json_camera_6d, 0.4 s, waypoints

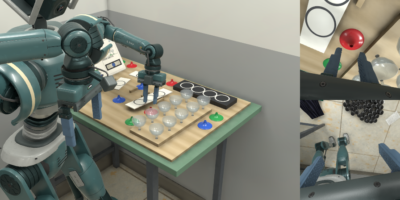R -150 61 838, 1 88 48, -36 45 -82, 110. L 1 1 1546, -7 95 30, 91 18 -37, 34. Base. Camera 807, -1 -88 -48
{"right": {"position": [-0.150, 0.061, 0.838], "rotation": [0.933, 0.159, -0.323, -0.359, 0.449, -0.818], "gripper": 0.110}, "left": {"position": [0.001, 0.001, 1.546], "rotation": [0.406, -0.243, 0.881, 0.911, 0.183, -0.369], "gripper": 0.034}, "base": [0.000, 0.000, 0.000]}

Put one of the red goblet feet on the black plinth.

{"right": {"position": [-0.150, 0.061, 0.838], "rotation": [0.933, 0.159, -0.323, -0.360, 0.449, -0.818], "gripper": 0.110}, "left": {"position": [0.004, 0.021, 1.559], "rotation": [0.407, -0.243, 0.880, 0.911, 0.184, -0.370], "gripper": 0.029}, "base": [0.000, 0.000, 0.000]}
